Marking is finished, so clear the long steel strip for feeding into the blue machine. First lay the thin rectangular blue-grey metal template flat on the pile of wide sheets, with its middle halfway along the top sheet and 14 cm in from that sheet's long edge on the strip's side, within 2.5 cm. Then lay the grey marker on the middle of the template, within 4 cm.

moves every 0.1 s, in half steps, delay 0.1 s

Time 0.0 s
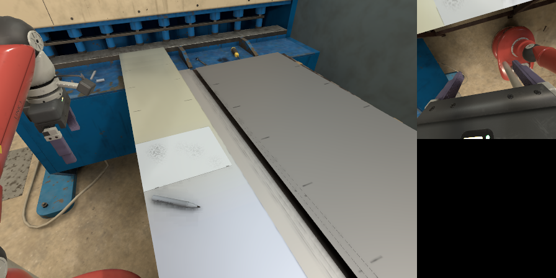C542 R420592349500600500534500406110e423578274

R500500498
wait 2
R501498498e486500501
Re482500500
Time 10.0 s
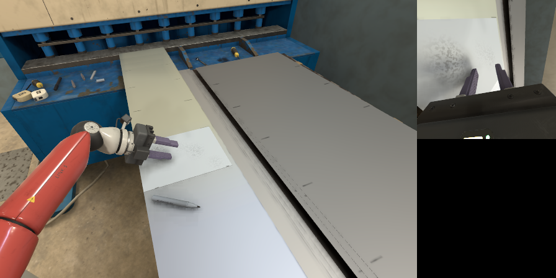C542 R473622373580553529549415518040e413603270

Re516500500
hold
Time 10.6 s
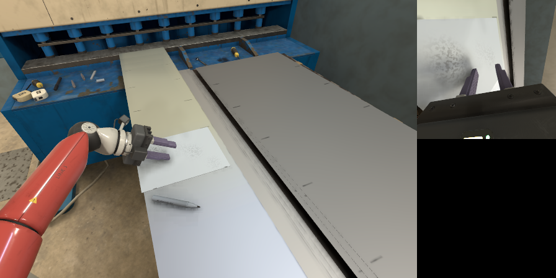C542 R471622372580552529549415517039e416603268

R456504482
R454502482
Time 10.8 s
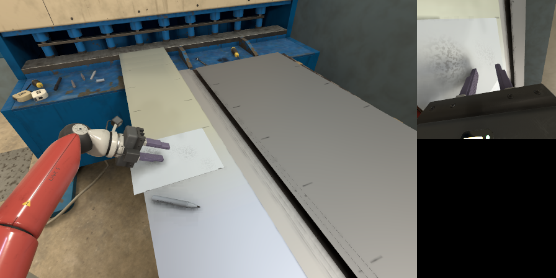C542 R466622370580552529549415518039e416603266

R446490480501498496500
R432476476505498488500
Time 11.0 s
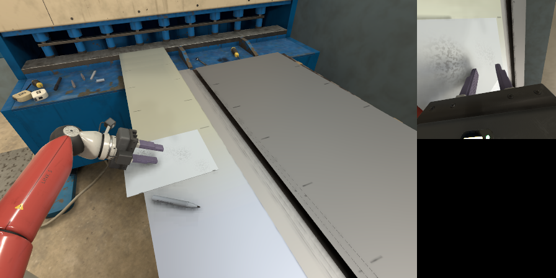C542 R462622368580552529549415517039e416603265

R421478470507500480500
R414492468510500473500
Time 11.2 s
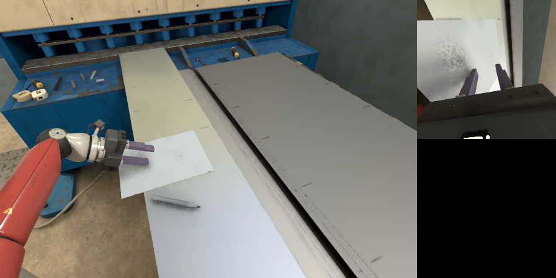C542 R455620366582548530546413517040e416603262

R409502467511500470500
R413504466511500470500
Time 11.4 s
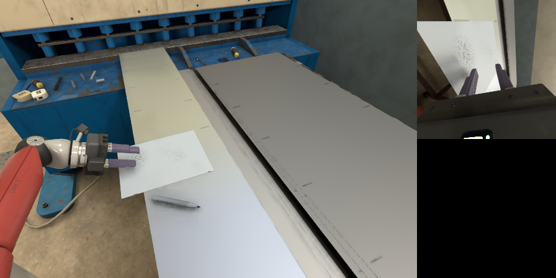C542 R446619363586539532537408514040e415603259

R432514476511502470500
R457526484511502470500
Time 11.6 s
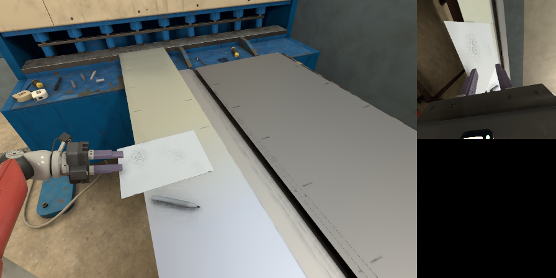C542 R436620359590528533526404510040e414604258

R482538494511500469500
R498544499511500469500
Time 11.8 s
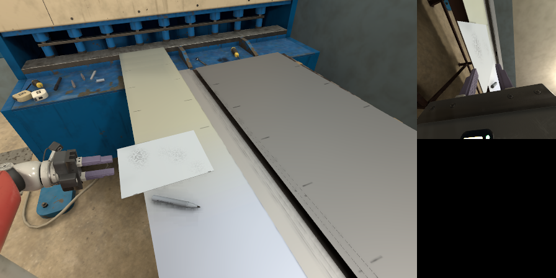C542 R431622357593516534516401505040e414603259

R506534501507500480500
R504514501504500491500
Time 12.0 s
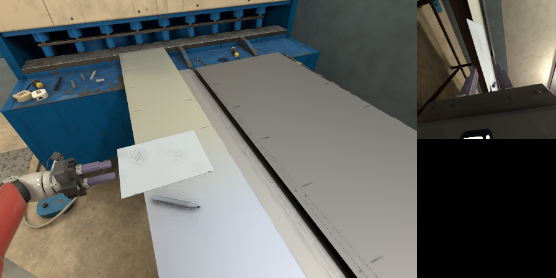C542 R430627357594504534504400501040e413603261

hold
R501500498
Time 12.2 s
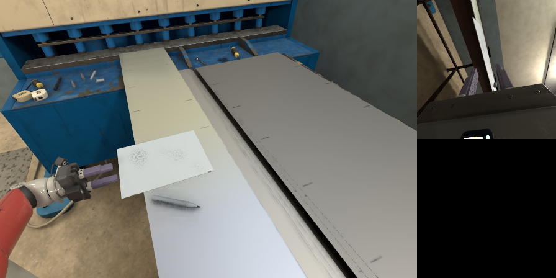C542 R431629357594499534499400500040e413603262

R504500499499500502484
R520500505
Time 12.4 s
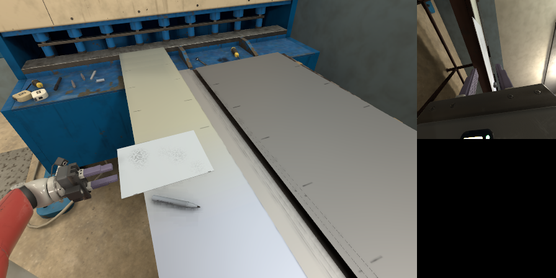C542 R431629357594499534499400500040e413603263

R542500512500500500500
R556500517e509500502
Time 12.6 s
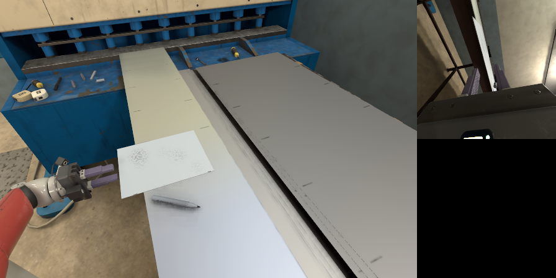C542 R432629358594500534500400500026e413603262

R554498520
R536500512
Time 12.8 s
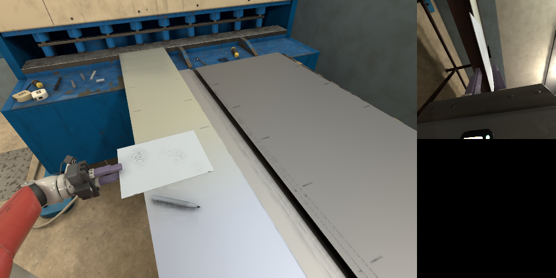C542 R438629360594500534500400500024e414603262

R515500502
R504500499
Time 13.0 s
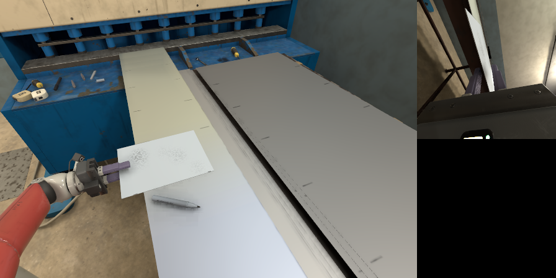C542 R442629362594500534500400500024e414603262

R502500500500500500476
hold
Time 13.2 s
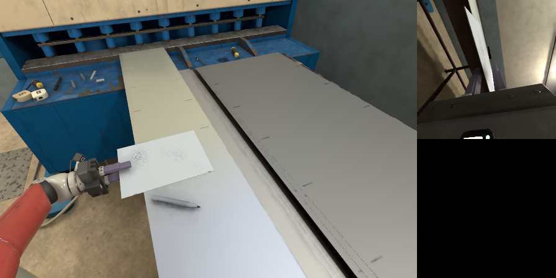C542 R443629362594500534500400500024e414603262

hold
R500498498
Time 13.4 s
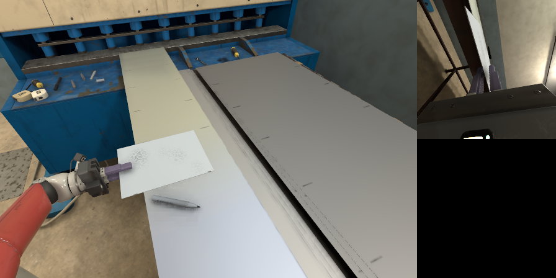C542 R443629362594500534500400500006e414603262

hold
hold
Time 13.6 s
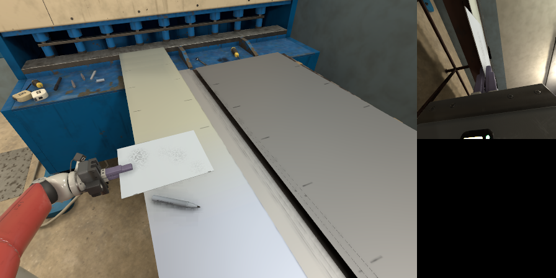C542 R443629362594500534500400500001e414603262

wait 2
R500492498e500492502
R501478498e500480502
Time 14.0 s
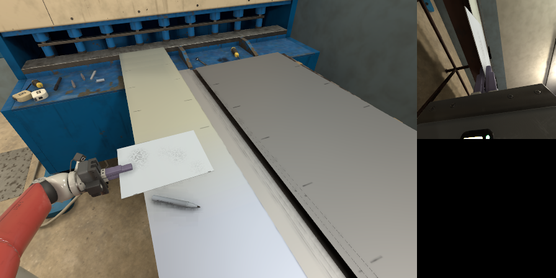C542 R443629362594500534500400500001e414603262

R501460498e500466500
R501446498e500458498
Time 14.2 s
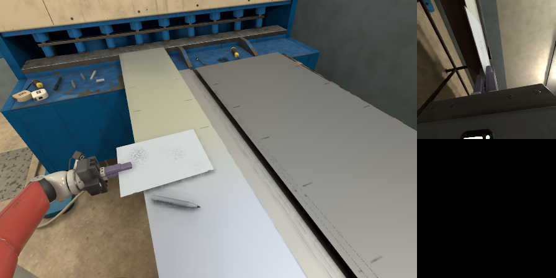C542 R443626362594501534501400501001e414601262

R500444498e498456500
R500448498503500495500e499456502
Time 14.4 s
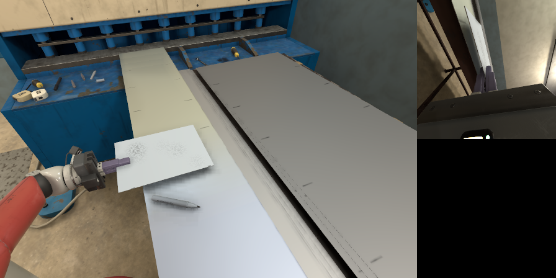C542 R443620362594501534501400501001e414597262

R500454500e499456504
R502456500e501456504
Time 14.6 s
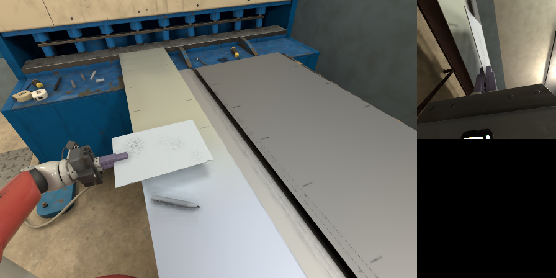C542 R443615362594500534500400500001e414592261

R501454498e500458502
R501456498e500458502
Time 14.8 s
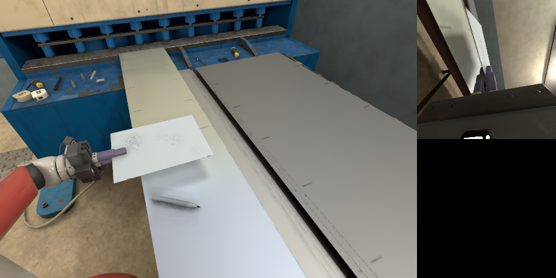C542 R443611362594500534500400500001e414588262

R500466498e499458506
Re500470508
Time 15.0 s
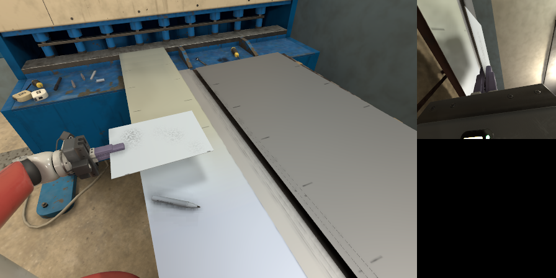C542 R443607362594500534500400500001e414584261

hold
hold
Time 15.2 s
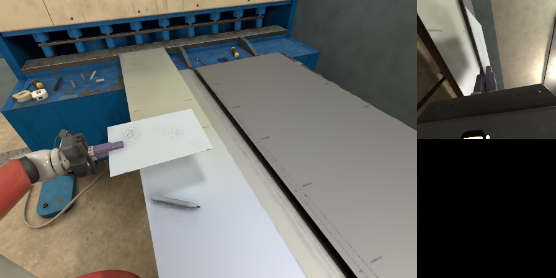C542 R443606362594500535500400500001e414580262

hold
R501494498
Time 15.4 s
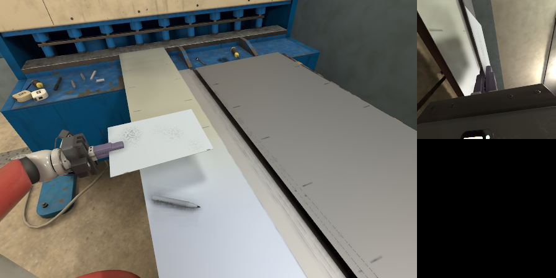C542 R443606362594500534500400500001e414580262

R504494499
R522496499
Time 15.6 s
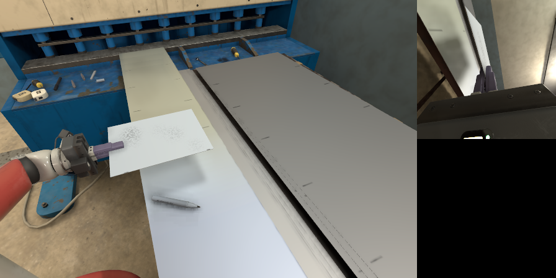C542 R443606362594500534500400500001e414580262

R546496501500502500500
R577494502499502502500
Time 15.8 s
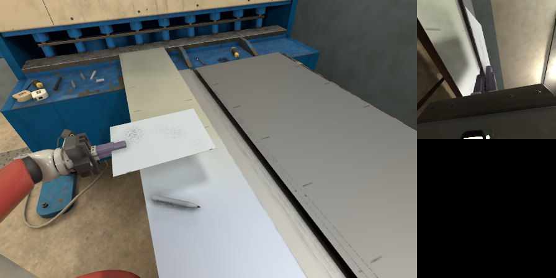C542 R446606362594500534500400500001e414580262

R600494504499504504500
R612496503499504504500
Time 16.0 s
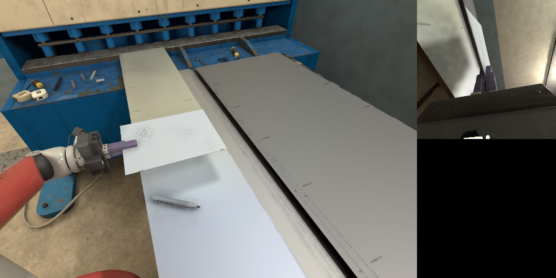C542 R454606362594503534503400501001e414580260

R613496505499504502500
R613494505499504502500
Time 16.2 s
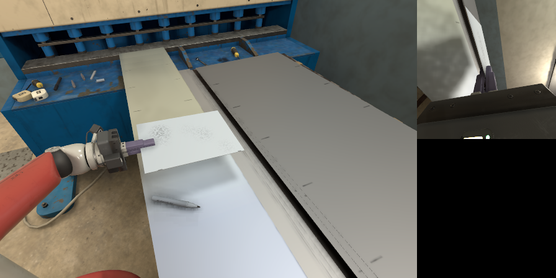C542 R466606363594506532506400502001e414580259

R613496505499504504500
R614496505501504504500
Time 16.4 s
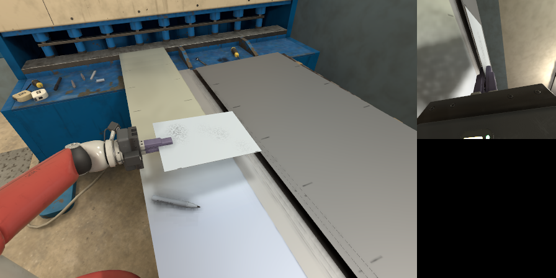C542 R478606364595508531508400503001e414580261

R614496505500504502500
R613496505499504502500
